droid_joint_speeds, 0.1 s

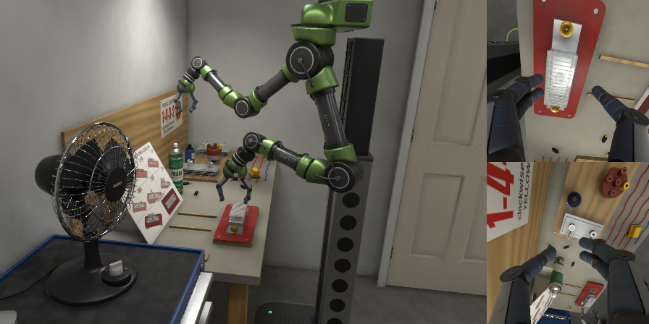R joints 27 42 84 30 -97 143, 663 -450 351, 0 1 -100, -92 -38 0, 34, tips 0 -26 145, 12 25 147, -12 25 146. L joints -28 -30 133 -22 -69 -145, 318 135 125, 0 -1 -100, 100 8 0, 73, tips 0 46 145, 12 -45 146, -12 -45 146. Torso joints 750. Base. Camera 139 1495 700, 10 -95 -30, -99 -12 4

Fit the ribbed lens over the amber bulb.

[0.00, 0.00, 0.00, 0.00, 0.00, 0.00, 0.73, 0.000, 0.000, 0.000, 0.000, 0.000, 0.000, 0.000, 0.000, 0.000, 0.44, 0.39, 0.22, -0.07, -0.61, -0.14, 0.41, 0.000, 0.000, 0.000, 0.000, 0.000, 0.000, 0.000, 0.000, 0.000, 0.000, 0.000, 0.000, 0.00]
